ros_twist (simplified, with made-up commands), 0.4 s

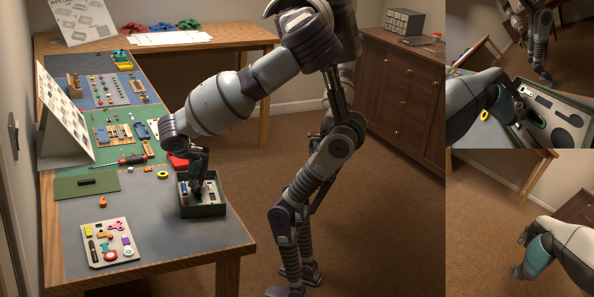R 74 -415 515, 0 -1 -100, 50 -86 1, 60, tips 21 18 153, 30 98 155, 6 98 154. L 194 638 883, 0 1 -100, -8 100 1, 11, tips 22 -37 153, 23 -80 155, 9 -56 79. Base. Camera -431 1791 1676, 38 -81 -45, -90 -43 2

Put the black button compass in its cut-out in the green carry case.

right_twist: {linear: {x: 0.000, y: 0.000, z: 0.000}, angular: {x: 0.00, y: 0.00, z: 0.00}}
right_gripper: {position: 0.060}
right_thumb: {thumb_x: 0.000, thumb_y: 0.000, thumb_z: 0.000}
right_index: {index_x: 0.000, index_y: 0.000, index_z: 0.000}
right_middle: {middle_x: 0.000, middle_y: 0.000, middle_z: 0.000}
left_twist: {linear: {x: 0.002, y: -0.006, z: 0.000}, angular: {x: 0.00, y: 0.00, z: 0.00}}
left_gripper: {position: 0.000}
left_thumb: {thumb_x: -0.002, thumb_y: 0.011, thumb_z: 0.002}
left_index: {index_x: -0.003, index_y: -0.013, index_z: 0.002}
left_middle: {middle_x: 0.000, middle_y: 0.001, middle_z: 0.003}
cmd_vel: {linear: {x: 0.000, y: 0.000}, angular: {z: 0.000}}
